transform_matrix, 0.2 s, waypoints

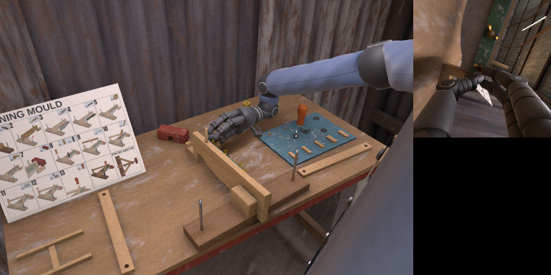R 820 -298 920, -9 100 3, -29 -5 95, 0, tips 0 -8 176, 15 8 178, -15 6 177. Base. Camera 58 247 1593, 67 -45 -59, -58 -82 -3
matrix: -0.952 -0.293 -0.089 0.820 -0.078 -0.051 0.996 -0.298 -0.296 0.955 0.026 0.920; gripper: 0.000; thumb: 0.000 -0.008 0.176; index: 0.015 0.008 0.178; middle: -0.015 0.006 0.177
base: 0.000 0.000 0.000

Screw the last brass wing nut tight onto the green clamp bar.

matrix: -0.952 -0.293 -0.089 0.819 -0.077 -0.050 0.996 -0.297 -0.297 0.955 0.025 0.920; thumb: 0.000 -0.003 0.174; index: 0.015 0.002 0.176; middle: -0.015 0.005 0.176
